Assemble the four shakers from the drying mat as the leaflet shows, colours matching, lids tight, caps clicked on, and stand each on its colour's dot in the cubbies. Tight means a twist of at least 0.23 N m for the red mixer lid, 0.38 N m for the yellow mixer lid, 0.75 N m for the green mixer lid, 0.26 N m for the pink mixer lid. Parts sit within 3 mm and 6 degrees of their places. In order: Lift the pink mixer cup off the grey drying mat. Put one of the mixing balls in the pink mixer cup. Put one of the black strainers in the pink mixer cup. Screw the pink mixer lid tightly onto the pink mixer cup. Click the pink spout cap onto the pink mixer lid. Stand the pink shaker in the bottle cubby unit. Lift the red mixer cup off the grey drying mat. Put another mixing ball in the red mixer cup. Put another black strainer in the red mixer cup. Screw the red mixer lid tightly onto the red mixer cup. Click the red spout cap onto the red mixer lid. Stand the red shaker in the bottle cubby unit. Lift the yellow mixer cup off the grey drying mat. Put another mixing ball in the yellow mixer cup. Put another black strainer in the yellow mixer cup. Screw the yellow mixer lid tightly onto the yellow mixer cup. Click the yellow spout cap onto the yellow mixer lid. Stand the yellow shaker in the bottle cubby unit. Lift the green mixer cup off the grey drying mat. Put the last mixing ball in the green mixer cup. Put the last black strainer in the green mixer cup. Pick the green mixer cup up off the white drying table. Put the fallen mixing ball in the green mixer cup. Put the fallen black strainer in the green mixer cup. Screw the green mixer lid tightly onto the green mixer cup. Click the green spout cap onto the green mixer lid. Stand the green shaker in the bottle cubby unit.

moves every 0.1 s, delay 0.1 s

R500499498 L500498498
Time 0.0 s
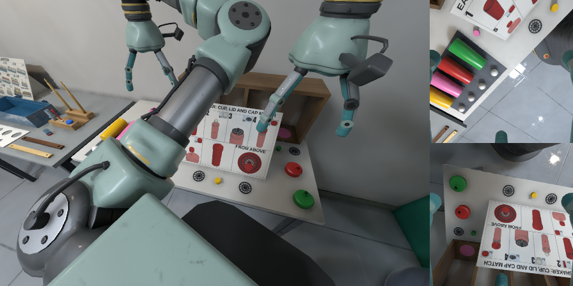C546 R535540314500600500418500558142t500418647i571541647m429541647e584496265 L450547367500600500582500442142t500582647i571459647m429459647e506513333 E535546

R500496498 L500496498
R500489498e500492501 L500489498e500492501
R500479498e500482501 L500479498e500483501
R500471498e500474501 L500470498e500474501
R500468498e500471501 L500467498e501472501
R500472498e501473502 L500471498e501474501
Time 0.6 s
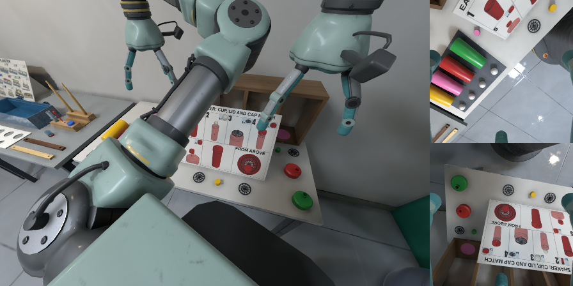C546 R535539313500600500418500558142t500418647i571541647m429541647e584495265 L450546367500600500582500442142t500582647i571459647m429459647e505513332 E535546

R501479498e502480502 L501479498e502482502
hold
hold
hold
R500499498 L500498499
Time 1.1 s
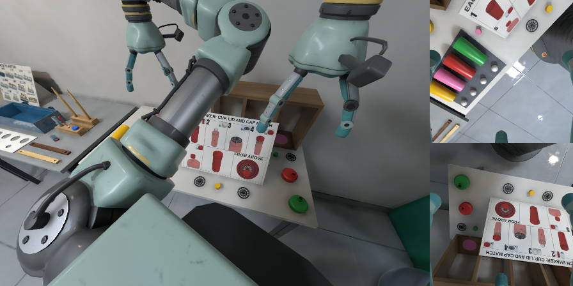C546 R536541314500600500418500557142t500418647i571541647m429541647e584496265 L450547367500600500582500442142t500582647i571459647m429459647e506514333 E535546

hold
hold
E498500
E481501
E452502
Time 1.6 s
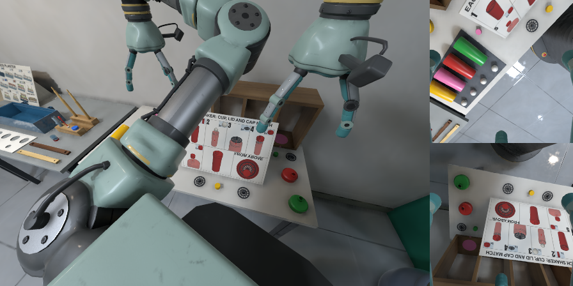C546 R535541313500600500418500557142t500418647i571541647m429541647e584496266 L450547367500600500582500443142t500582647i571459647m429459647e505513333 E535546

E418504
E393505
E386505
E400504
E432503
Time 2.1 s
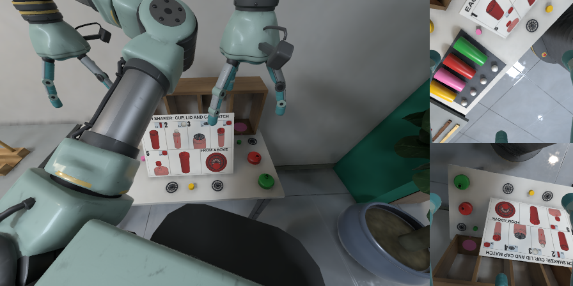C547 R504540323500600500403500524142t500418647i571541647m429541647e567496296 L405547342500600500597500476142t500582647i571459647m429459647e469513330 E514547

hold
hold
hold
hold
hold
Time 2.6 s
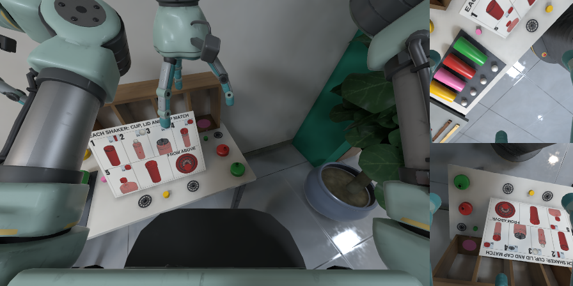C548 R483540323500600500400500500142t500418647i571541647m429541647e550496311 L382547318500600500600500500142t500582647i571459647m429459647e447513322 E500548

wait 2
B500503500
B499508501
B498515502
B496521504
B495528505
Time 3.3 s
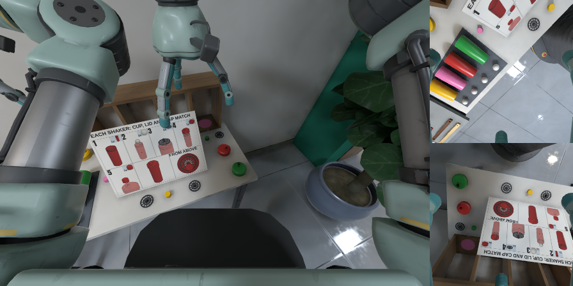C548 R482540323500600500400500500142t500418647i571541647m429541647e550496311 L382546318500600500600500500142t500582647i571459647m429459647e446513321 E500548

B494535506
B494541506
B493546507
B492550508
B491555509
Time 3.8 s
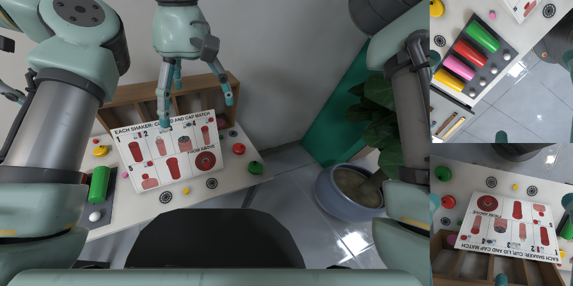C548 R483540323500600500400500500142t500418647i571541647m429541647e550496311 L382546318500600500600500500142t500582647i571459647m429459647e446513321 E500548

B490559510
B489563511
B489566511
B489569511
B489570511
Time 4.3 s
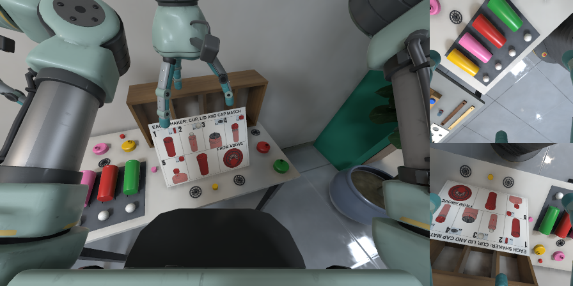C548 R483540323500600500400500500142t500418647i571541647m429541647e554496312 L382546318500600500600500500142t500582647i571459647m429459647e450513322 E500548

B488571512
B488571512
B489571512
B489570511
B489569511
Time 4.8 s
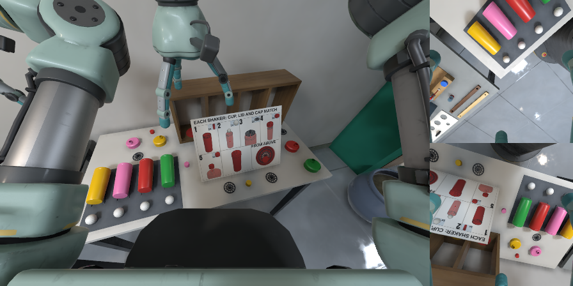C548 R483540323500600500400500500142t500418647i571541647m429541647e554496312 L382547318500600500600500500142t500582647i571459647m429459647e451513322 E500548

B489567511
B490563511
B490559510
B491555509
B491551508
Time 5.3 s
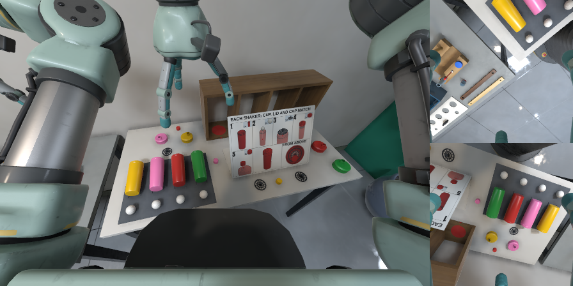C548 R483540323500600500400500500142t500418647i571541647m429541647e554496312 L382547318500600500600500500142t500582647i571459647m429459647e451513322 E500548

B492546507
B493541506
B495535506
B496529505
B497522504
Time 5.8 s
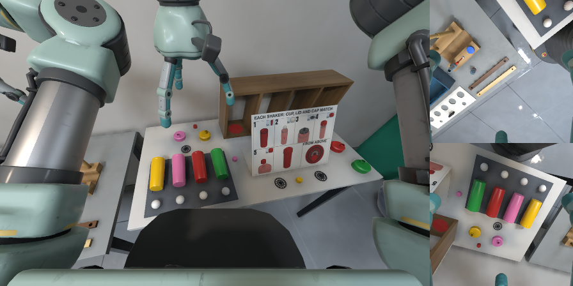C548 R483540323500600500400500500142t500418647i571541647m429541647e553496312 L383547318500600500600500500142t500582647i571459647m429459647e450513322 E500548

B498515502
B499508501
hold
hold
hold
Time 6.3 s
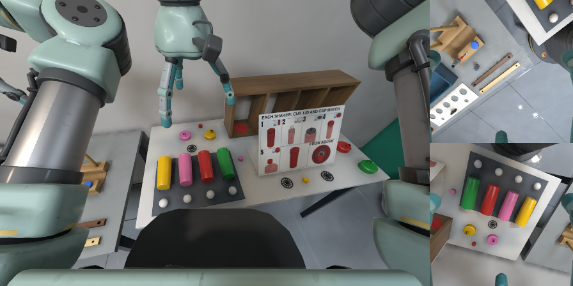C548 R483540323500600500400500500142t500418647i571541647m429541647e552496311 L383547318500600500600500500142t500582647i571459647m429459647e448513322 E500548

hold
hold
R498510498498484501500t500504500i497498500m503498500
R498521498496468502500t500512500i490494500m510494500
R497533499495451504500i490494500m510494500
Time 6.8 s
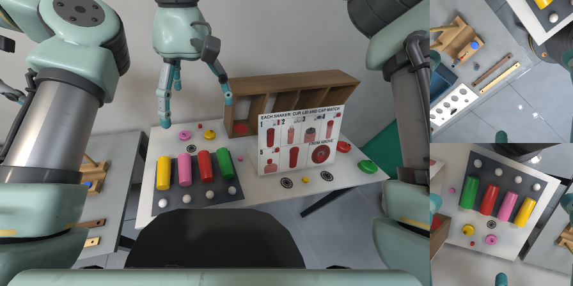C548 R482541323500600499400500494142t500421647i568539647m432539647e551496312 L382547318500600500600500500142t500582647i571459647m429459647e447513322 E500548

R497538500494444505500t500509499i491495499m509495499
R495541500495440507500t500506500i491495500m509495500
R494542499495438508500t500506500i490495500m510495500
R494542498496437509500t500506500i490494500m510494500
R494541499497437509500t500507500i490494500m510494500 L501498498
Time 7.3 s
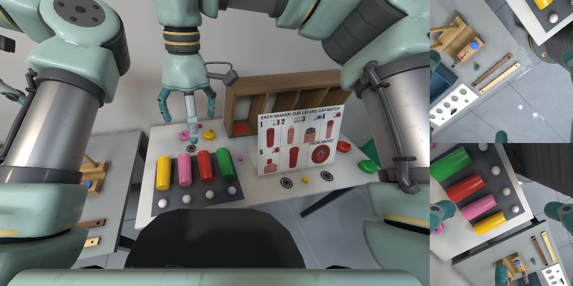C548 R480559323496599489440489421105t500437647i551529647m449529647e551509319 L382547318500600500600500500142t500582647i571459647m429459647e447513321 E500548

R494541500498438510500t500507500i496498500m504498500
R494541501499438511500t500508500i496498500m504498500
R493541501500438512500t500508500i498499500m502499500
R492540501501438512500t500503500i489494499m511494499
R491540502502438512500t500499500i499499500m501499500
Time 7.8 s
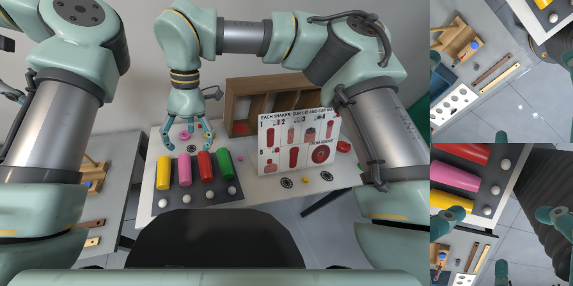C548 R477575323494598483522484404085t500447647i543525647m457525647e550520324 L382546318500600500600500500142t500582647i571459647m429459647e447513321 E500548

R491539502503438512500t500502500i497498500m503498500
R490539503504438512500i504502500m496502500
R489539503505438512500
R488538504506438511500
R487538504507438510500
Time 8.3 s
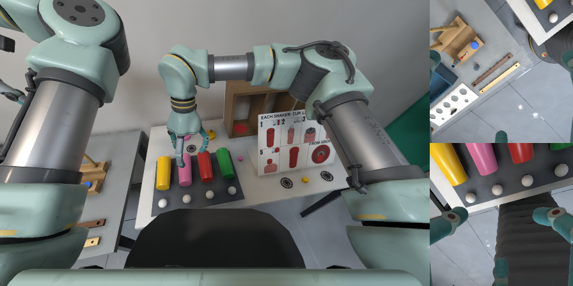C548 R472591325494598482588497453084t500449647i543525646m457525646e546530327 L382546318500600500600500500142t500582647i571459647m429459647e447513321 E500548

R485537504507438510500
R484537504508438509500
R483536505508438508500
R483535505509437507500
R483534505509437506500
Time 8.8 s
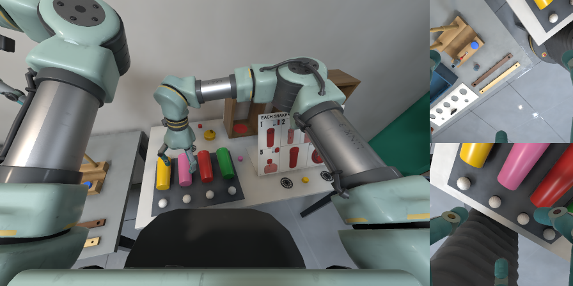C548 R465606327495599487593509535085t500449647i543525646m457525646e537536327 L382546318500600500600500500142t500582647i571459647m429459647e447513321 E500548

R483533506509437504500
R483534506509438503500
R483534506509438502500
R485534506509438501500
R487534506509440500500e476517495
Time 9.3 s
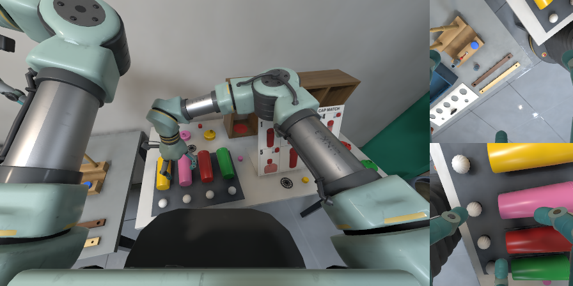C548 R459619330498600495542505591085t500449647i543525646m457525646e529540326 L382546318500600500600500500142t500582647i571459647m429459647e447513321 E500548

R492533504508449499500e481518496
R496530503506461499500e487520498
R499520501504477499500
hold
hold
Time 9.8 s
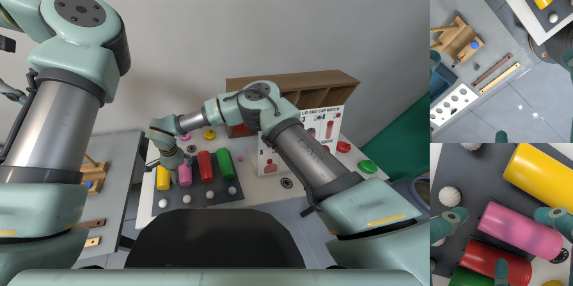C548 R456632332500600503484497599085t500449647i543525646m457525646e522547325 L382547318500600500600500500142t500582647i571459647m429459647e448514321 E500548

R501500499500499500500
R501498499
R501498499
hold
R505504501499501500500
R512514505498501500500
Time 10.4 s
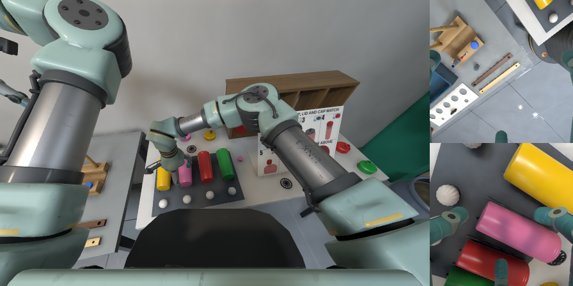C548 R456633332500600504482496598085t500449647i543525646m457525646e522548325 L382548318500600500600500500142t500582647i571459647m429459647e447514322 E500548

R516526508497501500500
R516534508
R511535505
R506531502
R503523500
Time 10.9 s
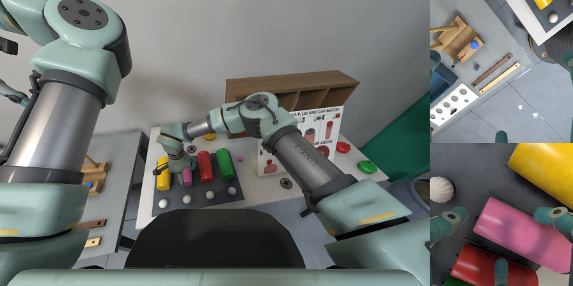C548 R460642335500600501483499599085t500449647i543525646m457525646e524554325 L382548318500600500600500500142t500582647i571459647m429459647e447514322 E500548

R501516498500500500500
R501509499
hold
R501501499
hold
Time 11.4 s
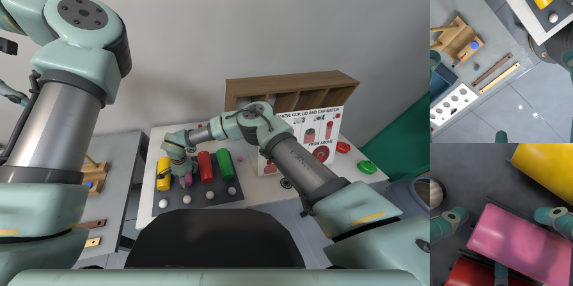C548 R461650335500600500483500599085t500449647i543525646m457525646e524560325 L382548318500600500600500500142t500582647i571459647m429459647e447514322 E500548

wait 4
R502497498
hold
R502497498
hold
hold
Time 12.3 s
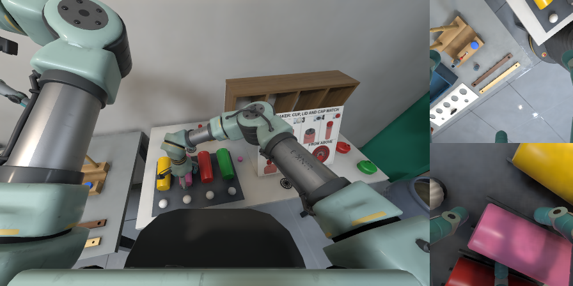C548 R461649335500600500483500599085t500449647i543525646m457525646e524559325 L382548318500600500600500500142t500582647i571459647m429459647e447514322 E500548

Rt500507500i494497500m506497500
Rt500512500i489494500m511494500
Rt500512500i490494500
Rt500512500i490494500m510494500
Rt500512500i501500500m499500500
Rt500502499i497499499m503499499
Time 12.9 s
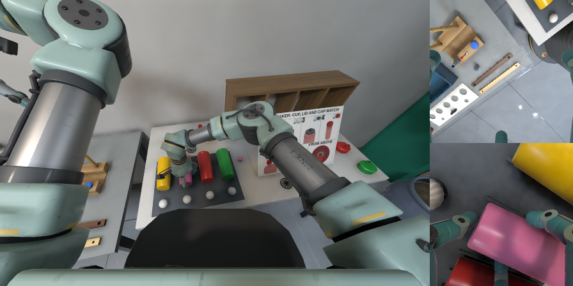C548 R461649335500600500483500599062t500463647i535520647m465520647e524559325 L382548318500600500600500500142t500582647i571459647m429459647e447514322 E500548

Rt500510496i484492495m516492495
Rt500515494i472485490m528485490
R501492499500500501500t500520493i469484487m531483487 L495498496
R500474499500499503500m531485487 L480498488
R499459500501496507500 L466497481
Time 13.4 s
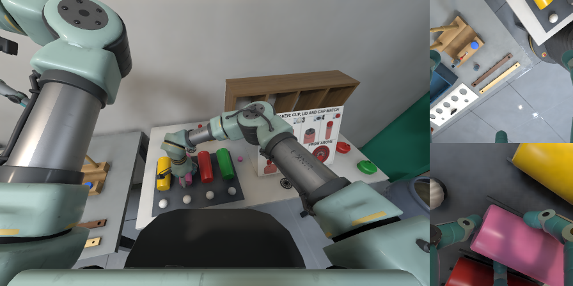C548 R461649335500600500483500599056t500468646i533517646m466517646e525558325 L382548318500600500600500500142t500582647i571459647m429459647e446514322 E500548

R497453501502490516500t500518493i469487488m531487488 L459497478
R498459503504484524500 L463497480
R504469506505481530500 L477497486
R511478508507481532500 L490497493
R516486509509481533500
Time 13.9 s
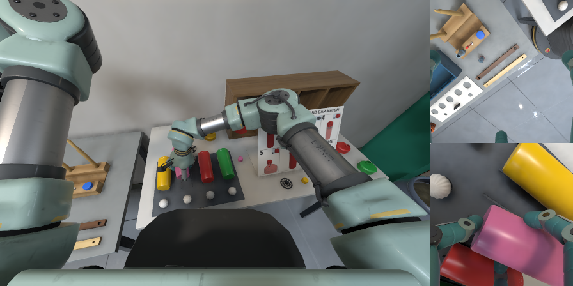C548 R460634336474597502469490594056t500469645i533518646m467518646e545554329 L368547311501600500600499500142t500582647i571459647m429459647e434512321 E500548

R519491510512482533500
R520495508514483532500i468487487m532487487
R523496507517485531500
R525495504520486531500e569545474
R529495503523487530500e566544469
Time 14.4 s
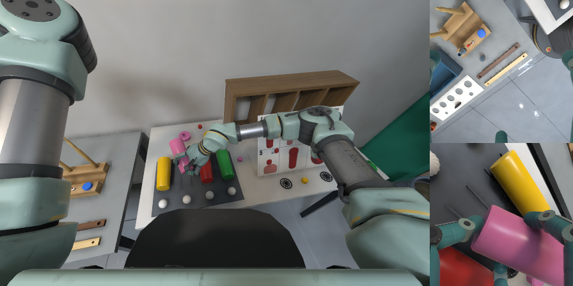C548 R465630340438578506459461583056t500469645i533518646m466518646e568565326 L367547311500600500600500500142t500582647i571459647m429459647e432512321 E500548

R533494500526489530500t500517494i468488487m533488487e562539465
R536494498530491529500e556528466
R539493496533493528500
R541492492536494526500
R543491489539495525500
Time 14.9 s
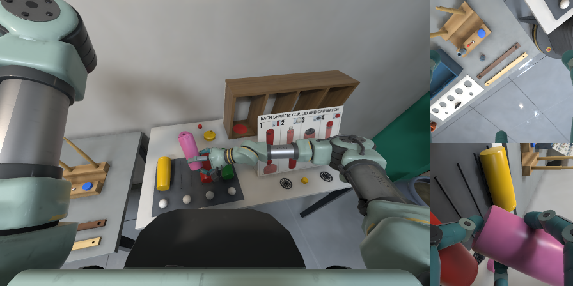C548 R478627342410540518474418551056t500469645i533519646m467519646e596582309 L367547311500600500600500500142t500582647i571459647m429459647e432512321 E500548

R543491487539497522500
R540493487537499519500
R533494489530500515500t500515494i468489487m533489487
R521496493519500509500
hold
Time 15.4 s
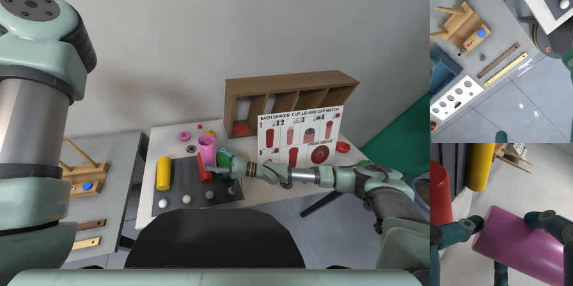C548 R493624338403504526498400505056t500469645i533519646m467519646e608592294 L367547311500600500600500500142t500582647i571459647m429459647e432512321 E500548

hold
hold
hold
Rt500514495i468490487m532489487
hold
L501498498
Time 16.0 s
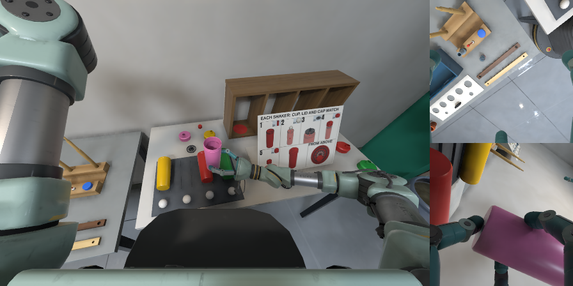C548 R495623338403500526500400500056t500469645i533519646m467519646e608593293 L367547311500600500600500500142t500582647i571459647m429459647e432512321 E500548

R498499499 L501498497
hold
hold
Rt500513496i467490487m533490487
hold
hold
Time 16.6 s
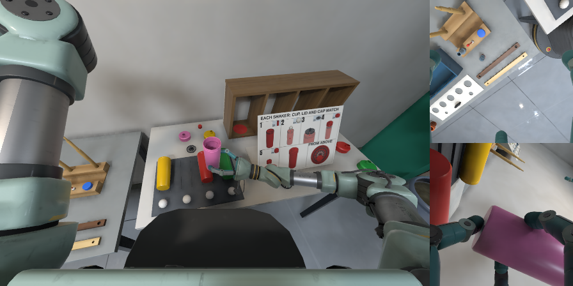C548 R494623338403500526500400500056t500469645i533519646m467519646e608593293 L368547311500600500600500500142t500582647i571459647m429459647e432512321 E500548

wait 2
L501499497499501500500
L502501496498502499500
Rt500512496i467491487m533491487 L503502494497503498500
L503504492495504498500
L504504490494506497500e500507503
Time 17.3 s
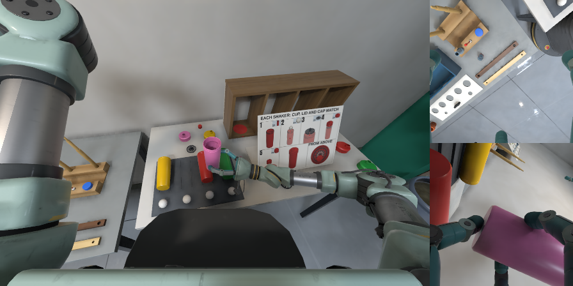C548 R494623338403500526500400500056t500469645i533519646m467519646e608593293 L368547310501600498600499498142t500582647i571459647m429459647e432512321 E500548

L505505488492507497500e500510505
L507506486492508496500e500511505
L508507484490509495500e500511505
L509507482489510493500e500512505
Rt500511497i466491487m534491487 L510507481488511492500e500512505
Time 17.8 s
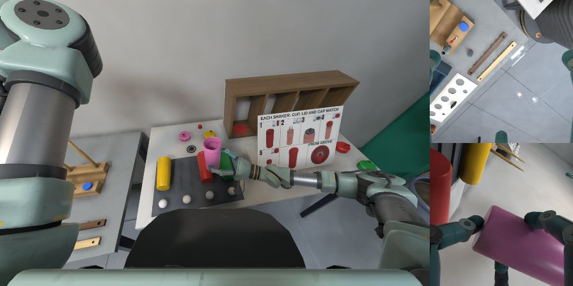C548 R494624338403500526500400500056t500469645i533519646m467519646e608593293 L371550304506599485599492486142t500582647i571459647m429459647e432515322 E500548

L511506480487512491500e500513505
L512506478486513490500e501513505
Ri466492487 L513505477486514488500e501516506
Rt500510497m534492487 L514504475485514486500e500517506
L515502474485514485500e500518506
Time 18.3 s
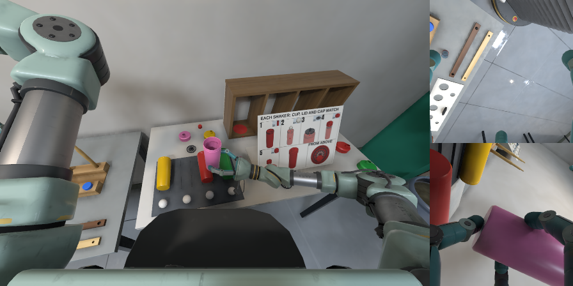C548 R494624338403500526500400500056t500469646i533519646m467519646e608593293 L376553295515593465593475472142t500582647i571459647m429459647e432521324 E500548

L516501474484514483500e501519506
L517499474484515481500e501520506
L518496474483515478500e501521506
L519493473483514476500e501523506
Rt500509497 L520490473483512474500e499522505
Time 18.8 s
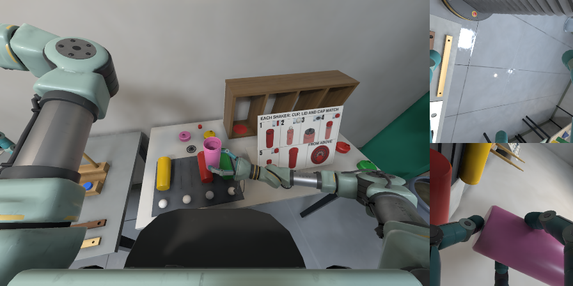C548 R494624338403500526500400500056t500469646i533519646m467520646e608593293 L382553286526579444578449464142t500582647i571459647m429459647e432527326 E500548

L520486474483511472500e499524505
L520482474482509470500e496525504
L520476474481505469500e494529504
L520469473479500468500e489533503
L520457471477491470500e478537501
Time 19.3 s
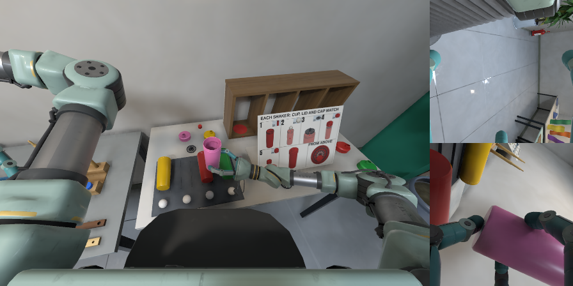C548 R494624338403500526500400500056t500469646i533519646m467520646e608593293 L390545275543549424547416472142t500582647i571459647m429459647e431536328 E500548

R500498499e497497503 L519446469473480478500e460538496
Re498498503 L519439468471471493500e445536490
L519441470468468509500e435531483
L522445473466468521500e431525477
L526451477463469527500e430520471
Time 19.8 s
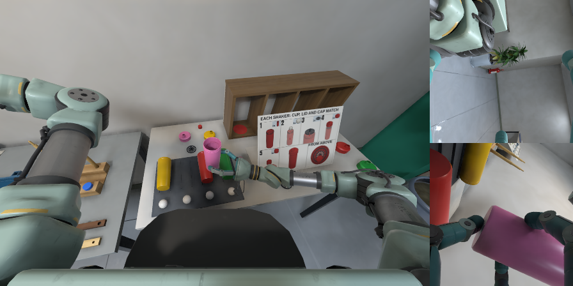C548 R494623338403501526500400500056t500469646i533519646m467520646e608593294 L400521263574512433535409522142t500582647i571459647m429459647e410551324 E500548

L531456483461470530500e431516466
L535461491458470531500e434513462
L538467499456471531500e436512457
L541473508453470529500e439511453
Rm534492486 L542480516452469528500e441508448
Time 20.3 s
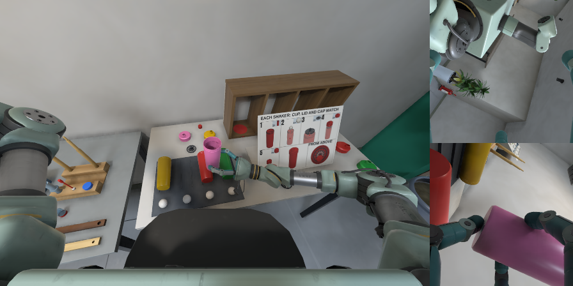C548 R494623338403500526500400500056t500469646i533519646m467520646e608593294 L413507261590518460544457579142t500582647i571459647m429459647e384556310 E500548

L542488524450468526500e445505445
L539497532450467524500e448502440
L534507537449467522500e452501437
L526517541450467519500e456501433
L517526541452468517500e460499429
